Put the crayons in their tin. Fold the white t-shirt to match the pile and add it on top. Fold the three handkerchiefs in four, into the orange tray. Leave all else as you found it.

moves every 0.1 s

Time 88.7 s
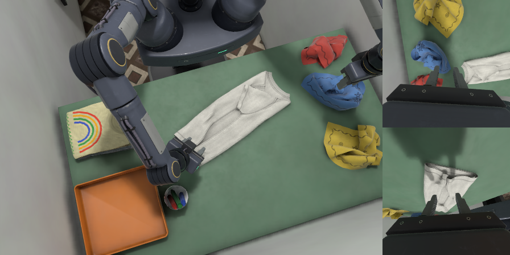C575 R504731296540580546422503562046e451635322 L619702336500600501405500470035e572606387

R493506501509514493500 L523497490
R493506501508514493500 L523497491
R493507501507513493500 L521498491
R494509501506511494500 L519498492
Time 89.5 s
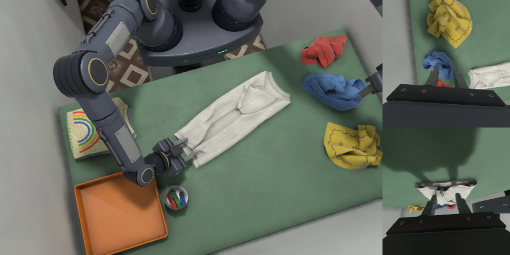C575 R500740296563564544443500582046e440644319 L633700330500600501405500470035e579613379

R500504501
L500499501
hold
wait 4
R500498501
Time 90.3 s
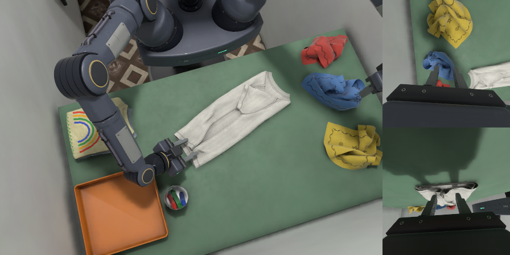C575 R500741296563564544443500582046e440645318 L633700330500600501405501470035e579613379

hold
hold
hold
R500501500
R499502500
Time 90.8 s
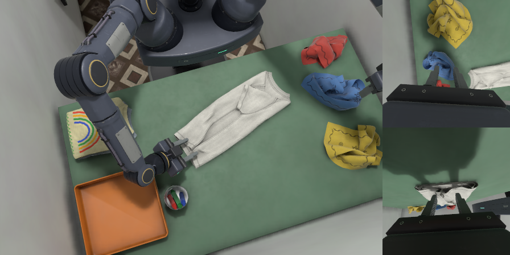C575 R500741296563564544443500582046e440645318 L633700330500600501405501470035e579613379

R499505500
R499507499500501500500
R499508499
R499507499
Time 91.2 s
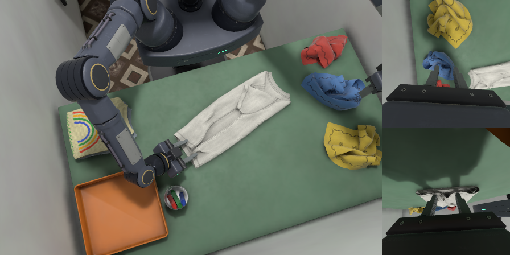C575 R500744295563564543444500583046e440648317 L633700330500600501405501470035e579613379

R499505500
R499503501
R499503500
hold
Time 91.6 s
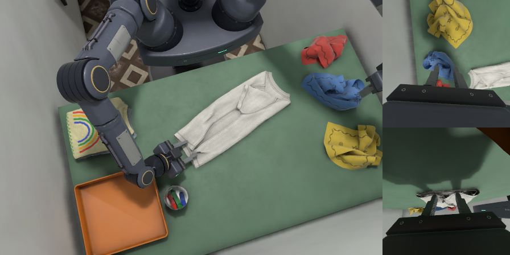C575 R500745295564564543444500583046e440649317 L633700330500600501405501470035e579613379

hold
R499502501499500501497
hold
hold
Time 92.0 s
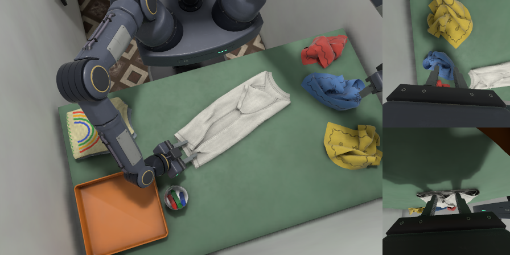C575 R500745295564564543444501583046e440649317 L633700330500600501405501470035e579613379

hold
hold
R499503501500500501497
hold
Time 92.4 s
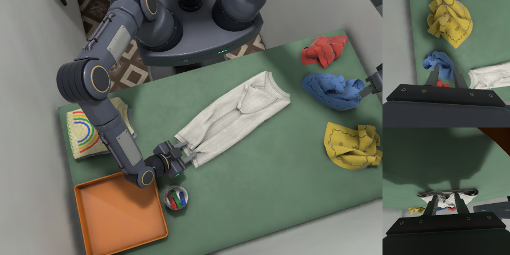C575 R500745295564564543444501583040e440649317 L633700330500600501405501470035e579613379

R498502501500500501497
hold
R499503502500500501497
hold
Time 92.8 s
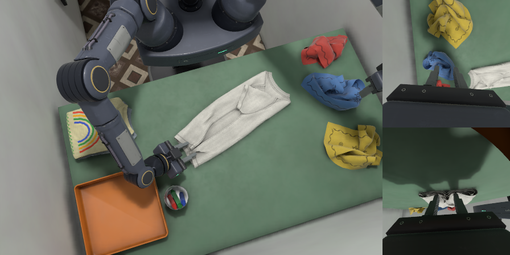C575 R500745295564564543444501583036e440649317 L633700330500600501405501470035e579613379

R499502502500500501497
hold
R499503502500500501497
hold
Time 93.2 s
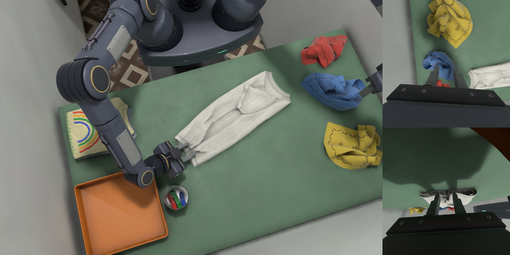C575 R500745295564564543444501583031e440649317 L633700330500600501405501470035e579613379

R499502502500500501497
hold
R499503502500500501497
hold
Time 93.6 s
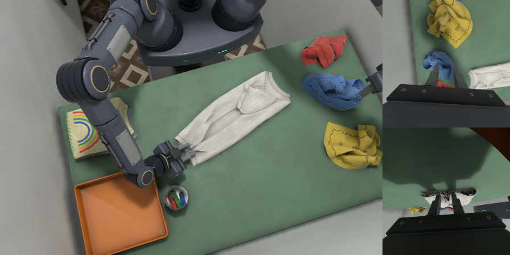C575 R500745295564564542444501583026e440648317 L633700330500600501405501470035e579613379

R499502502500500501497
hold
R499503502501500501497
hold
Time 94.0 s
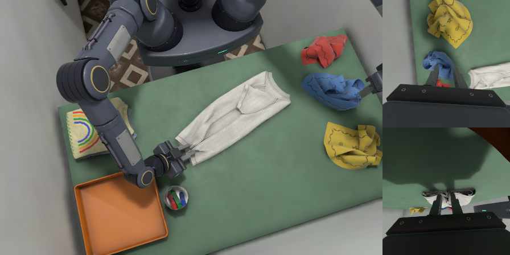C575 R500745295564564543444500583021e440649317 L633700330500600501405501470035e579613379

R499502502500499501497
hold
R499503502500500501497
hold
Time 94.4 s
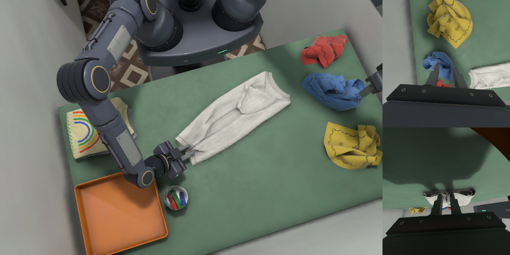C575 R500745295564564543444500583017e440649317 L633700330500600501405501470035e579613379

R499502502500500501497
hold
R499503502500500501497
hold
